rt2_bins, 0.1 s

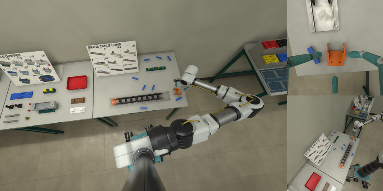R 377 -461 65, 0 1 -100, 72 -70 -1, 74, tips 0 -43 199, 37 22 199, -38 22 200. Base. Camera 31 -28 1095, 35 -10 -93, -28 -96 -1

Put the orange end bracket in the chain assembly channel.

0 128 128 128 128 128 128 147 128 128 128 128 128 128 128 128 128 128 128 128
